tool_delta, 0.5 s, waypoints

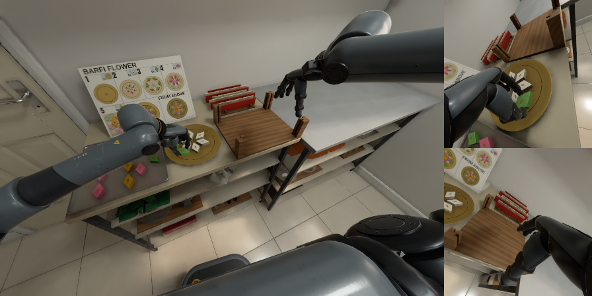R 222 268 442, 0 100 0, -25 0 97, 96, tips 17 -13 122, 29 106 123, 6 107 125, -18 107 121. L -159 437 389, 0 100 -2, -50 -1 -87, 16, tips 16 -22 123, 25 -65 125, 6 -45 65, -13 -42 58. Camera 497, 0 74 67, 100 0 0

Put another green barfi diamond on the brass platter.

R500500500500500500500 L508487515501499489485t502492499i499508498m500500500r500501501
